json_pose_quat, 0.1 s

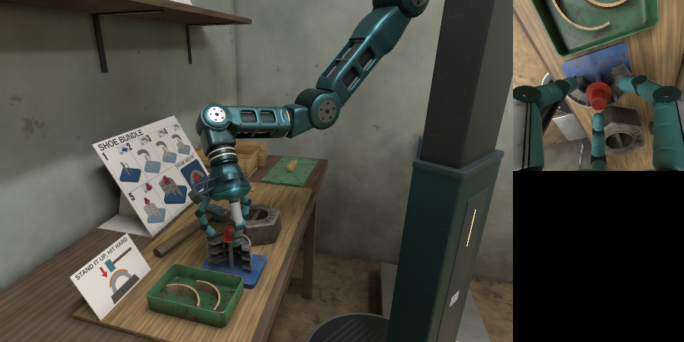R 135 493 121, 0 0 -100, 97 -24 0, 63, tips 0 -40 152, 35 20 152, -35 20 152. Base. Camera -413 839 501, 74 -58 -35, -62 -79 -2
{"arm": {"position": [0.135, 0.493, 0.121], "rotation": [0.001, 0.786, 0.618, 0.000], "gripper": 0.063, "thumb": [0.000, -0.040, 0.152], "index": [0.035, 0.020, 0.152], "middle": [-0.035, 0.020, 0.152]}, "base": [0.000, 0.000, 0.000]}

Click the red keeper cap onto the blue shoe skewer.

{"arm": {"position": [0.136, 0.493, 0.128], "gripper": 0.064}}
